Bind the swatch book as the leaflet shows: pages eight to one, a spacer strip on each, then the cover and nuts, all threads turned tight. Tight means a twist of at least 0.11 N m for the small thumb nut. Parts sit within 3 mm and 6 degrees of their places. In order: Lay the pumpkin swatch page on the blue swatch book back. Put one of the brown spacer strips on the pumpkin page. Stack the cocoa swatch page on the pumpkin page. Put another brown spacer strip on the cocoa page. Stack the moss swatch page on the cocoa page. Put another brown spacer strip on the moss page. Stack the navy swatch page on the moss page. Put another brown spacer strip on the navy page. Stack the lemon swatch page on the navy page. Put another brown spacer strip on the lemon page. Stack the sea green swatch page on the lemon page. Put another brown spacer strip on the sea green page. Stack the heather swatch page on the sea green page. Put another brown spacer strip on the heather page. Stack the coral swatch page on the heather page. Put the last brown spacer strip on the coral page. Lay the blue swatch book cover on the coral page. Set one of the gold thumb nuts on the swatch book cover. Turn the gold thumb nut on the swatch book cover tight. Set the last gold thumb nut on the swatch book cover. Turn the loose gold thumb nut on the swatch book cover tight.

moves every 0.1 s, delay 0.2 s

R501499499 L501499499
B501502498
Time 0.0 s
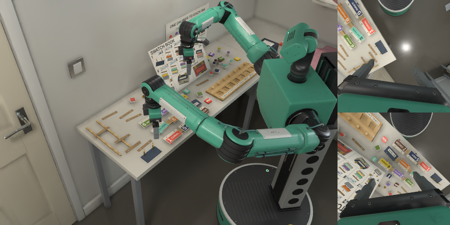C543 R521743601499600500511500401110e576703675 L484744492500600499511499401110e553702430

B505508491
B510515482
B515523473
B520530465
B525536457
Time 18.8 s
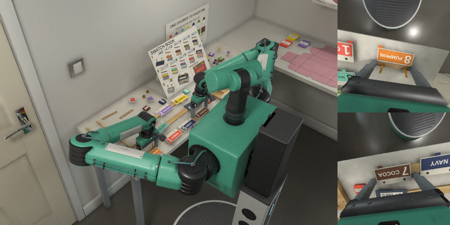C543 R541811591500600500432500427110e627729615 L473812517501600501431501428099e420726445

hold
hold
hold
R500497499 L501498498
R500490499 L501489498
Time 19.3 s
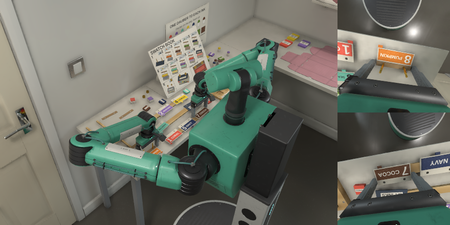C543 R541811591500600500431500427099e627729615 L473812517501600500431501428106e420726445

R500480498500500500497 L500478498
R498467496 L497465496500499500500
R495459491 L493457492500498500500
R485469477e477483506 L482465479500498500500
R474482463e454479511 L471477466500498500500e496488449
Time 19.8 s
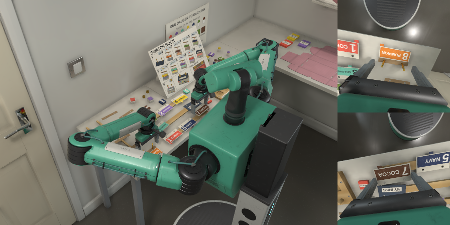C543 R540801590500600500431500427099e628727615 L472801516500600500432501427106e420719440

R468489456e442480512 L464484460500498500500e498492442
R469492456e440482508 L464486459500498500500e501497442
R471494457e439484504 L466490459500498500500e504502442
R471494457e437486500 L465492460500498500500e507505443
R471496457e436488496 L464495459499497500500e510508446
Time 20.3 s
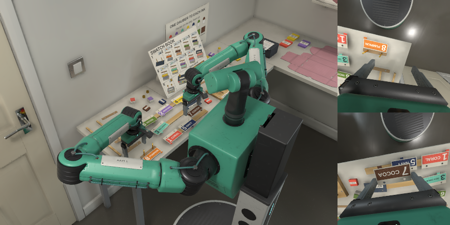C543 R525793570500600500431500427099e598716619 L455789497501600501435501424106e420716409

R470499456e435491491 L464498459e512510448
R470501457e436494487 L465501460500498501500e516511452
R470502458e439497483 L468502463500498501500e515510458
R471504457e440500479 L475501470499498500500
R471506458e443502476 L483500480
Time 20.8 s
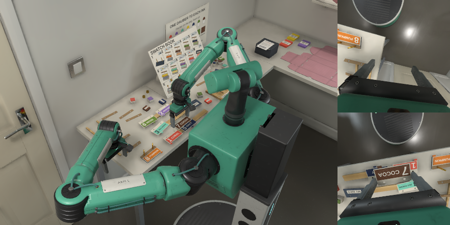C543 R507792544501600500431500427099e563711613 L433788473501600501438501421106e427721380

R471508459e445505472 L492499491
R471509459e449507471 L498499498
R472509460e453508469 L501499500
R475508462
R481506470
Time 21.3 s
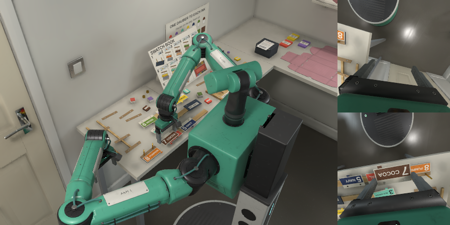C543 R490797521501600500431500427099e533713598 L428789468501600500439501421106e430723375

R487504481
R494502491
hold
hold
hold
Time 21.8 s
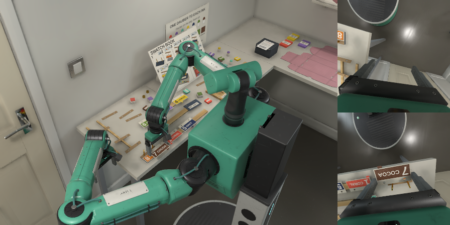C543 R483799511500600500431500427099e523716590 L428789468501600500439500421106e430722375

hold
hold
R502499501 L502499501
R502499502
L502499501
hold
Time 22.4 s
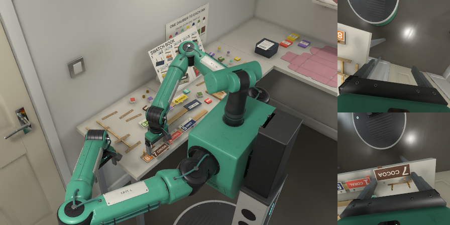C543 R484799511500600500431500427099e524716590 L429789468501600500439500421106e429722375

hold
R495500503
R488500505500501500500
R483500507
R482500508
R486500506
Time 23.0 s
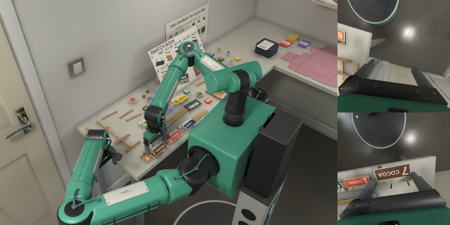C543 R480799513500600500431500428099e523717590 L429789468501600500439500421106e429722375

R491501504
R495502502
R499503501
R501504500
R502505500
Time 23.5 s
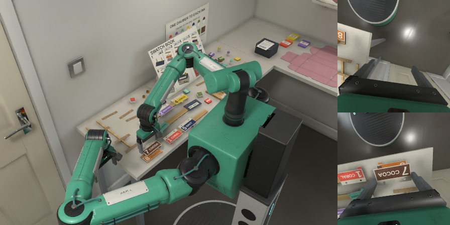C543 R473800516500600500431500428099e522718590 L429789468501600500439501421106e429722375

R502509500
R501512500
R501513500
R501513500
R501513500e497505498
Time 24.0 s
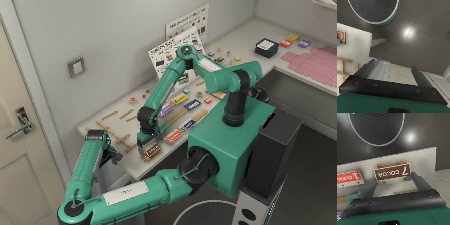C543 R473806516500600500431500428099e521722589 L429789468501600500439501421106e429722375

R501511500
R502506500
hold
hold
hold
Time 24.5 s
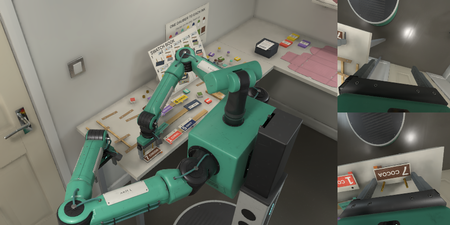C543 R473811515500600500431500428099e520724589 L429789468501600500439501421106e429722375

R501499500500500500507
hold
hold
hold
R501494500
R501484500
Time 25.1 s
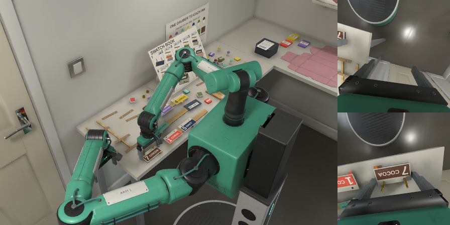C543 R473811515500600500431500428106e520724589 L429789468501600500439501421106e429722375

R499472503500500501500
R495462508501501502500
R487464518502502502500
R475477532502502502500
R467488541502502502500
